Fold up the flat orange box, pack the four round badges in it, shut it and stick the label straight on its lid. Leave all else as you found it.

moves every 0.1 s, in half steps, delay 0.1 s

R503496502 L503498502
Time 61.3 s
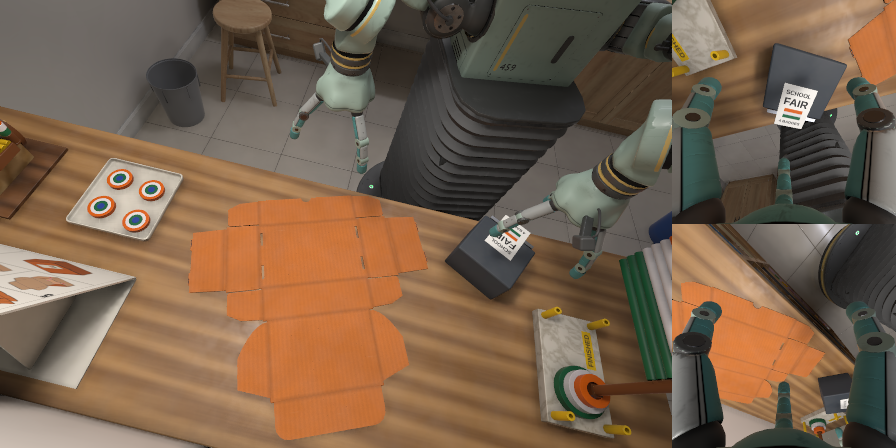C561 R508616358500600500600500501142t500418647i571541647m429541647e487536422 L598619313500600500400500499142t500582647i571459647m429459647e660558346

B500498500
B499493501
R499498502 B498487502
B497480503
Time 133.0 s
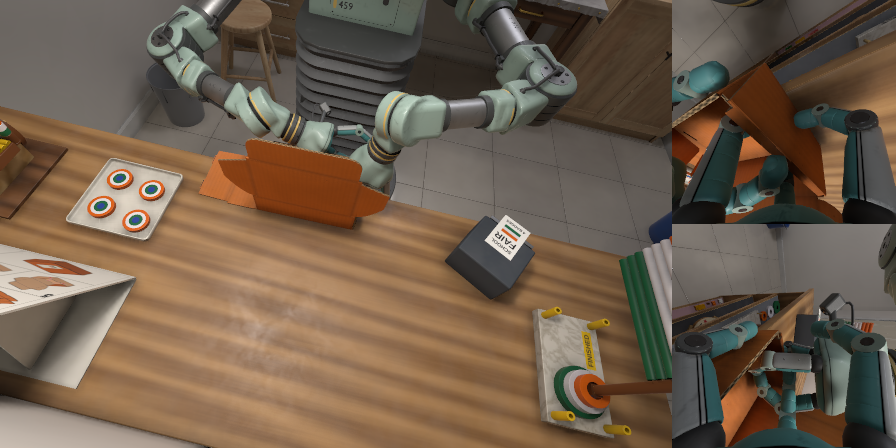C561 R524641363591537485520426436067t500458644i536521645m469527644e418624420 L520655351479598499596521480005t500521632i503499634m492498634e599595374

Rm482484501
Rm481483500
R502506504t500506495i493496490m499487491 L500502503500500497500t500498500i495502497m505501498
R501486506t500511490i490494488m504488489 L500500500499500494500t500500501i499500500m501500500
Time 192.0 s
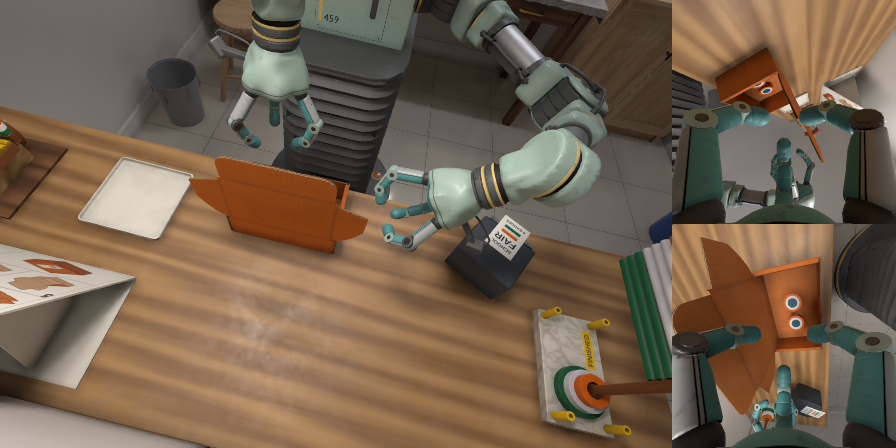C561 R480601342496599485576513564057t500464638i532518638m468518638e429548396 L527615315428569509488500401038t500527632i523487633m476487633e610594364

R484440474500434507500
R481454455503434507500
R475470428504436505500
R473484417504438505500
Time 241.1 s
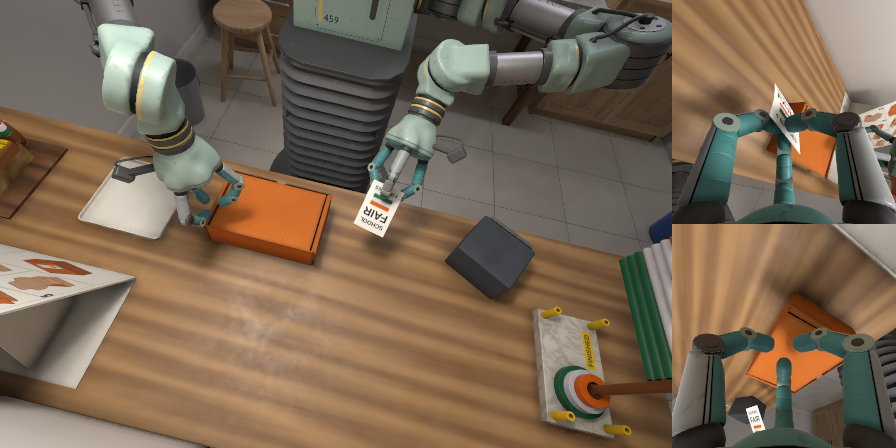C561 R453630323516598489524507597024t500480632i517510632m483510632e418563395 L527624330466564431471423443000t500510632i506497631m494497631e615569369

L372504515500484500500
L378506514500484500500
L385508514500486500500e350494480
L390508513500488500500e355478498
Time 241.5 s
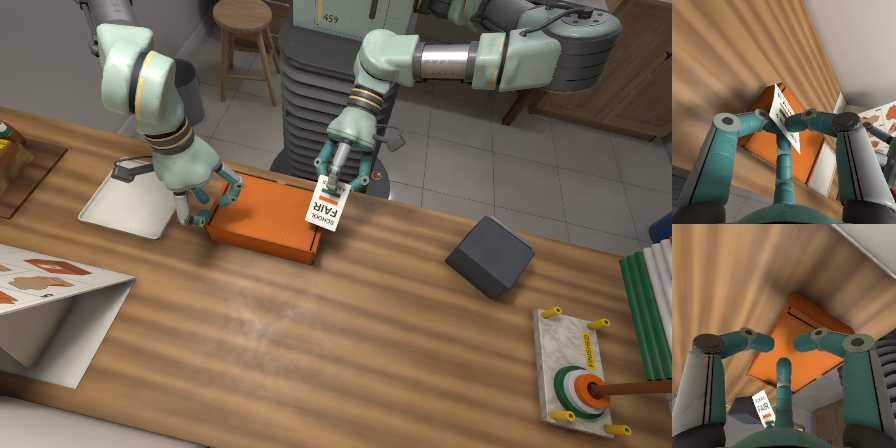C561 R453630323516598489524507597024t500480632i517510632m483510632e418563395 L503625332473564428477423440000t500510632i506497631m494497631e584565359

L399508512500488500500e359466513
L403508512500488500500e370476518
L406508512500488500500e380492520
L413510512500490500500e389498525
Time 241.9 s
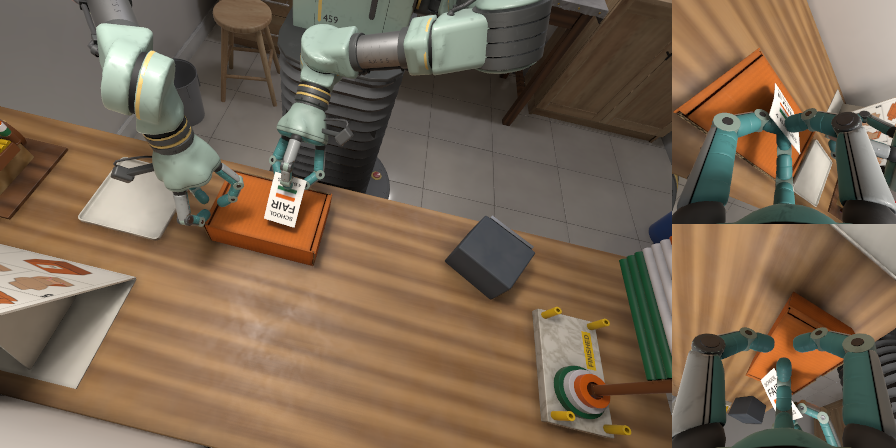C561 R453630323516598489524507597024t500480632i517510632m483510632e418563395 L484627334479564426482423438000t500510632i506497631m494497631e558560361

L442506506499492502500e427498520
L475500504
hold
hold
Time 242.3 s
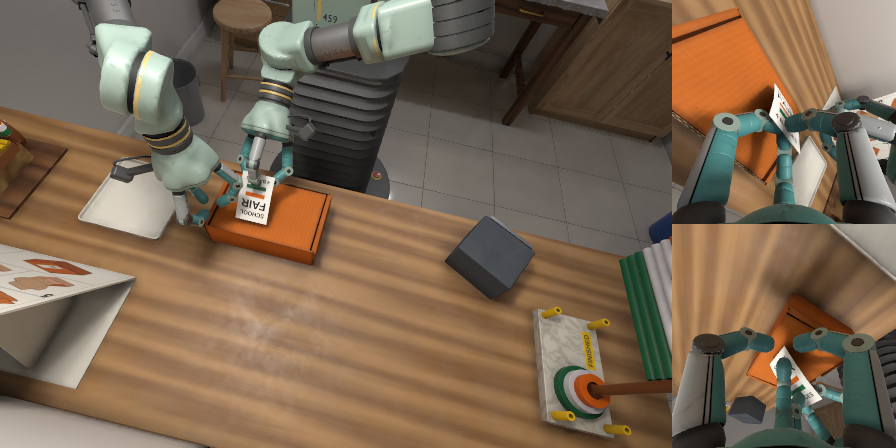C561 R453630323516598489524507597024t500480632i517510632m483510632e418563395 L471629335483564425486423438000t500510632i506497631m494497631e542559365

hold
hold
hold
L503498500
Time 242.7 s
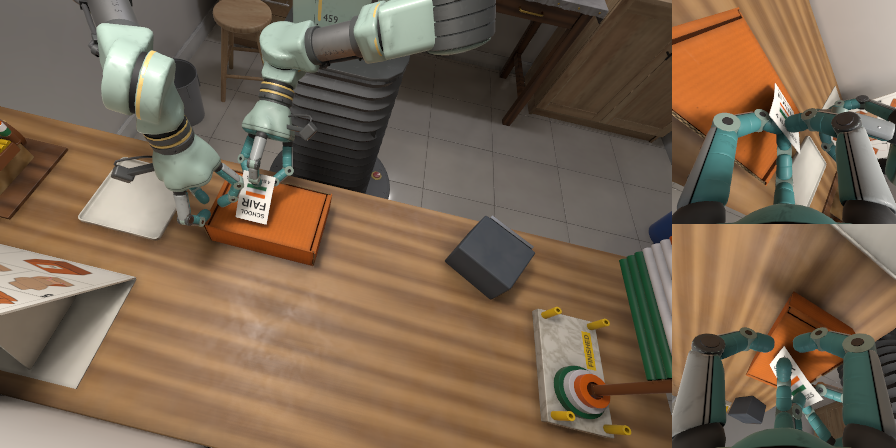C561 R453630323516598489524507597024t500480632i517510632m483510632e418563395 L472629335483564425486423438000t500510632i506497631m494497631e542559365

L506498499
hold
hold
hold
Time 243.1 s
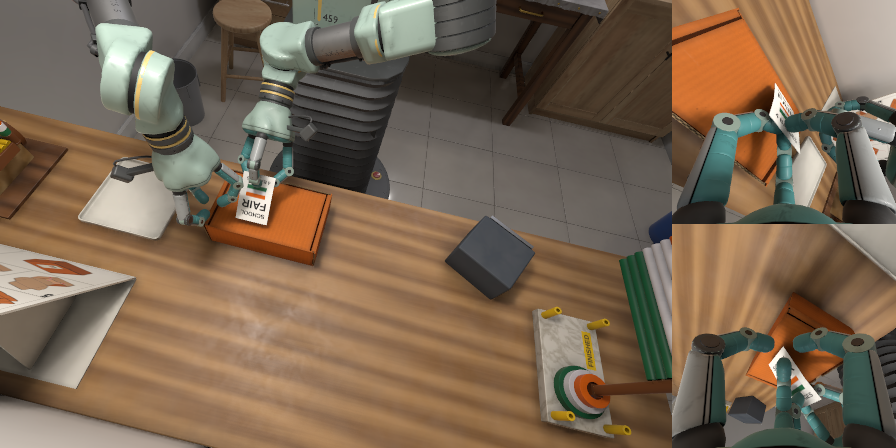C561 R453630323516598489524507597024t500480632i517510632m483510632e418563395 L472629335483564425486423438000t500510632i506497631m494497631e543559364

R506498502500500503500 L504504501500502500500
R512500501 L507514500500504500500
R517500500499500504500 L509520501
R520502502499500504500 L507520505
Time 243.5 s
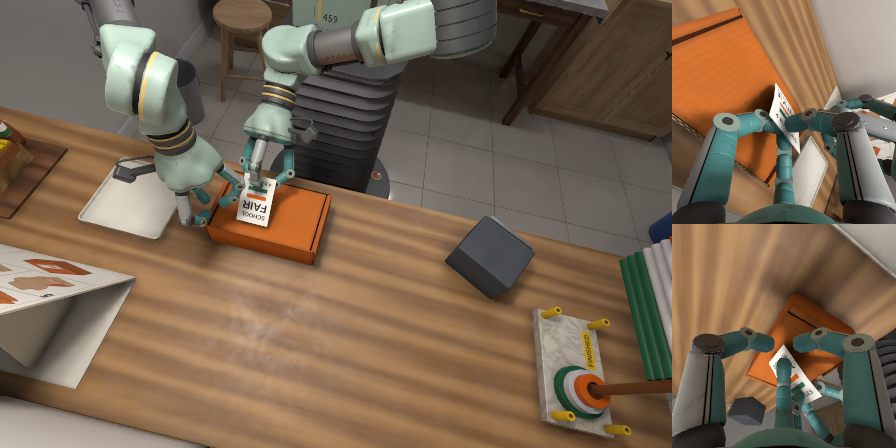C561 R454630323515598489524507597024t500480632i517510632m483510632e419563395 L472631335482564425485423438000t500510632i506497631m494497631e543560364

R525504503500500507500 L506518509
R529506501499500509500 L505518513
R537508499497500510500 L505518513
R546512498498500513500 L505520513
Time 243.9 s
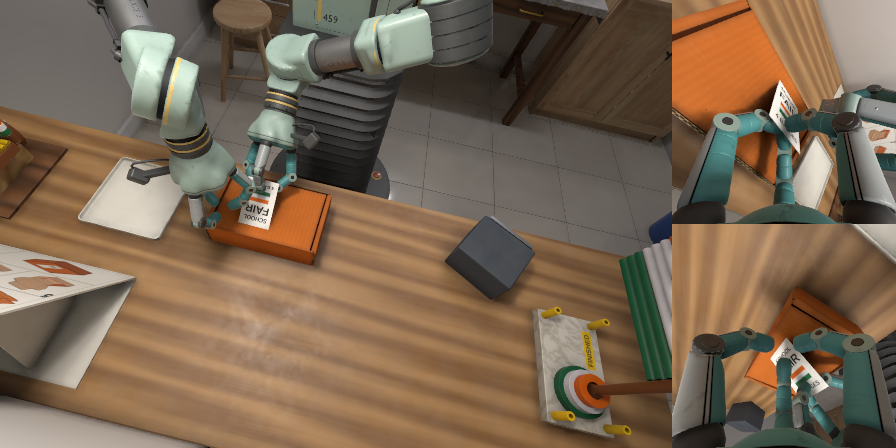C561 R459632323509599488523509597024t500480632i517510632m483510632e423562393 L473635336482564426485423438000t500510632i506497631m494497631e543563363

R549520500498500513500 L504520512
R546526501497500515500 L505520511
R540532502495500514500 L504516508
R535530503494500513500 L503510507
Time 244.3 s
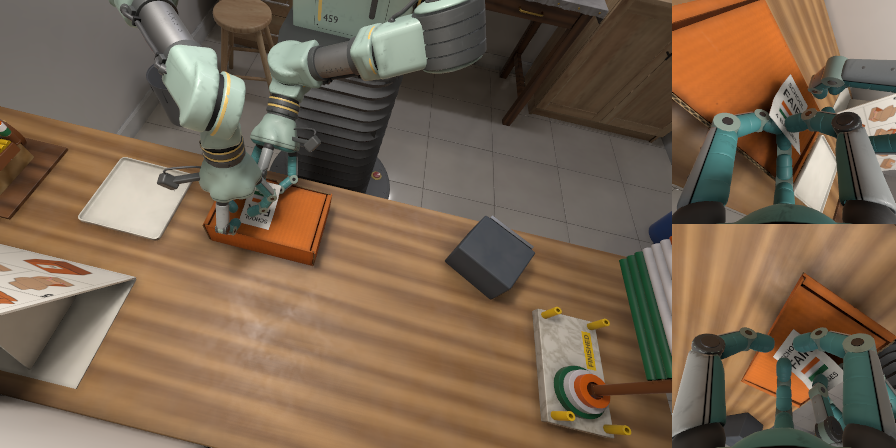C561 R466636322502599487522512597024t500480632i517510632m483510632e429562390 L474639338482564426485423438000t500510632i506497631m494497631e542564363

R525520503
R510508503497502505500 L500500503
R503500502499500502500
hold
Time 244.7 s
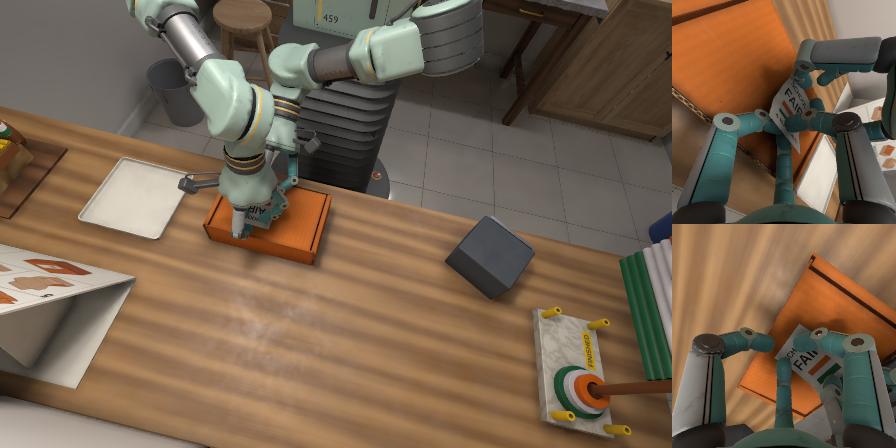C561 R470640322497599485522516596024t500480632i517510632m483510632e433563388 L474640338481564425485423438000t500510632i506497631m494497631e541565363

hold
R502504501
R502512501
R502514501
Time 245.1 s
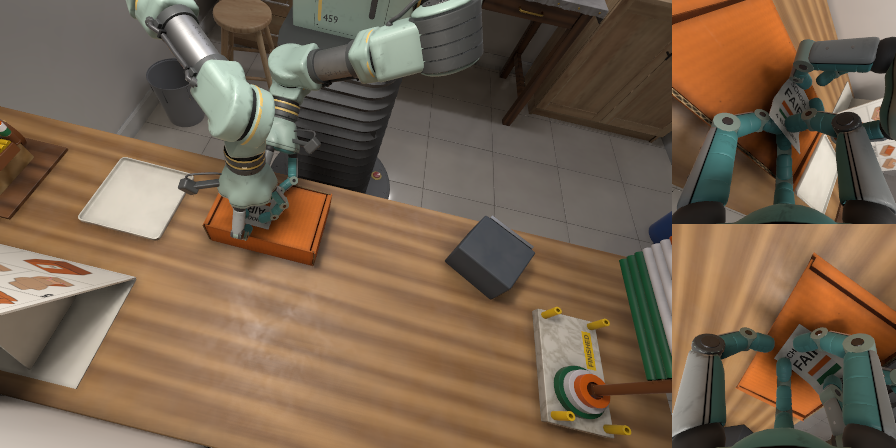C561 R470641322497599485522516596024t500480632i517510632m483510632e433564387 L474640338482564426485423438000t500510632i506497631m494497631e541566363

R502512501
R502508501
R503508502
R502508504
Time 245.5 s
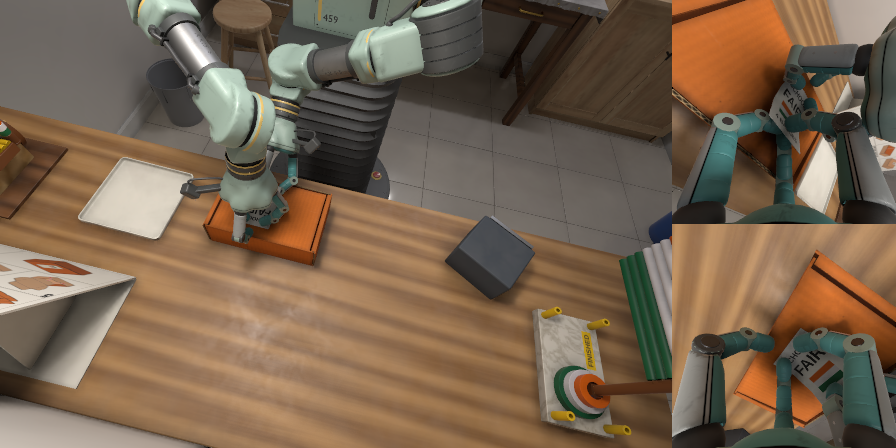C561 R470643322497599485522516596024t500480632i517510632m483510632e433565387 L474640338482564426485423438000t500510632i506497631m494497631e541566363

R500510503i501501501
Rm499501501
hold
R502508501i501502502
Rm499502502
hold
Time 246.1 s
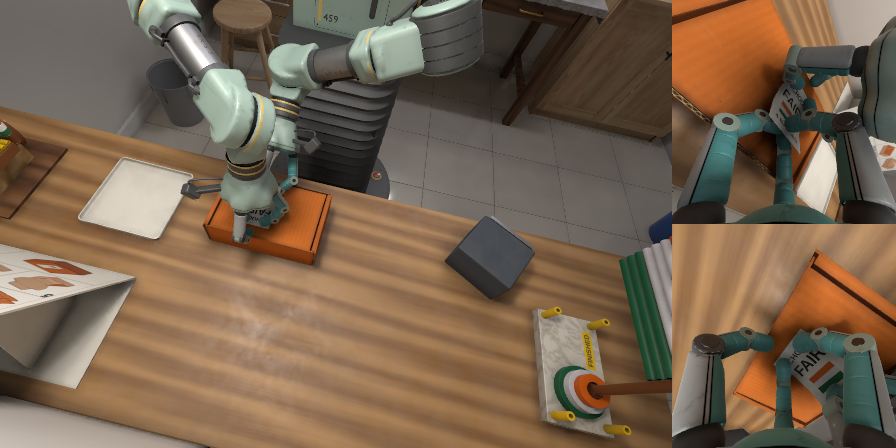C561 R470643322497599485522516596024t500479632i517509631m483510631e433565387 L474640338482564425485423438000t500510632i506497631m494497631e541566363

Ri501502503m498502503 Lt500506500
Lt500506501
Ri501503503 Lt500506501
Lt500506501m510503493
